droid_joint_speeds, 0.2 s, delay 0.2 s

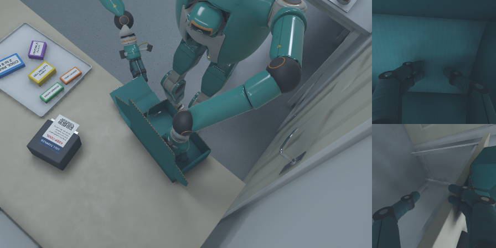R joints 79 68 -107 127 -6 -20 78, 379 -77 832, 36 68 -64, 28 57 77, 52, tips 0 -35 146, 12 34 147, -12 34 147. L joints 114 49 -127 84 -60 50 118, 529 211 870, 1 0 -100, 21 98 0, 34, tips 0 26 146, 12 -26 147, -12 -25 147. Torso joints 474. Base. Camera 936 355 1963, -43 -14 -89, -61 77 17

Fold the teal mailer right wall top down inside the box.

[0.79, -0.13, -0.43, -0.11, 0.42, 0.30, 0.02, 0.58, 0.000, 0.000, 0.000, 0.000, 0.000, 0.000, 0.000, 0.000, 0.000, -0.03, -0.01, 0.00, -0.02, 0.00, 0.00, -0.01, 0.67, 0.000, 0.006, 0.002, 0.000, 0.000, 0.000, 0.000, 0.005, 0.000, 0.004, 0.000, 0.000, 0.00]
